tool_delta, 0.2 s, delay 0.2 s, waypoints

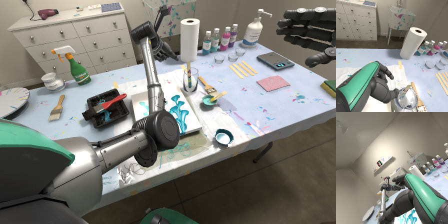R 219 111 255, -99 9 12, 10 -21 97, 96, tips 15 -12 123, 21 106 124, 4 106 125, -13 107 122, -28 104 102. L 5 325 619, 68 72 13, 42 -23 -88, 17, tips 15 -25 124, 16 -69 125, 6 -44 74, -10 -40 66, -22 -39 59. Camera 508, -5 75 66, 100 7 0

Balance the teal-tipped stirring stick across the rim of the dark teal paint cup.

R501500500500500500500 L516503542499505501491t500497500i500502500m500499500r500499500l501500501
